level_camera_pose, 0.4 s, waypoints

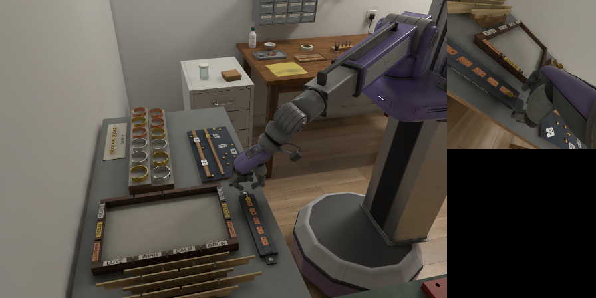R 60 619 709, 0 100 0, -97 0 -23, 7, tips 17 29 104, 18 66 105, 7 36 87, -9 31 79, -18 32 70. Base. Camera 652, -1 56 83, 100 1 0
R515655427500600500403500477007t500500500i500500500m500500500r500500500l500500500 B500500500

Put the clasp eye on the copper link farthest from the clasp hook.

R501653463500600500403500477006r500500499l501501500
